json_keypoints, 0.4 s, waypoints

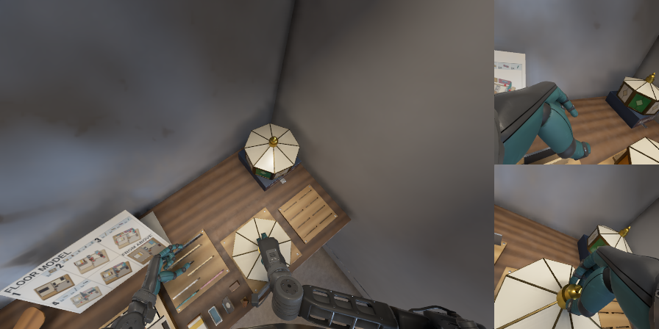R 188 -64 953, 5 1 -100, 99 10 5, 25, tips 15 27 125, 24 66 126, 6 68 126, -10 40 66. L 199 216 988, 27 -69 -67, -93 -36 0, 32, tips 15 -14 124, 15 -79 126, 6 -44 74, -10 -40 66. Base. Head -7 69. Camera 215 -7 1738, 36 -4 -93, -12 -99 0
{"right": {"points": [182.4, -64.8, 1073.4, 165.4, -66.4, 952.5, 210.1, -61.7, 954.5], "thumb": [14.9, 26.8, 124.5], "index": [24.0, 66.0, 125.9], "middle": [6.1, 67.6, 125.8], "ring": [-9.6, 40.3, 66.3]}, "left": {"points": [167.1, 298.9, 1068.2, 175.0, 206.1, 988.1, 223.8, 225.2, 987.9], "thumb": [14.8, -14.2, 124.4], "index": [15.1, -79.2, 125.7], "middle": [6.3, -44.0, 74.5], "ring": [-9.8, -40.0, 65.9]}, "base": [0.0, 0.0, 0.000], "head": [-0.118, 1.200]}

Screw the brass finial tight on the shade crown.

{"right": {"points": [183.1, -67.0, 1073.4, 176.8, -68.7, 952.9, 200.2, -59.0, 954.2], "thumb": [17.1, 49.5, 117.4], "index": [22.6, 54.5, 122.6], "middle": [6.3, 56.6, 121.5], "ring": [-9.6, 40.3, 63.4]}, "left": {"points": [167.1, 299.6, 1067.5, 174.9, 206.9, 987.3, 223.7, 225.9, 987.2], "thumb": [14.9, -13.8, 124.4], "index": [15.2, -79.4, 125.7], "middle": [6.3, -44.0, 74.6], "ring": [-9.9, -39.9, 65.5]}, "base": [0.1, -0.3, 0.000], "head": [-0.113, 1.196]}
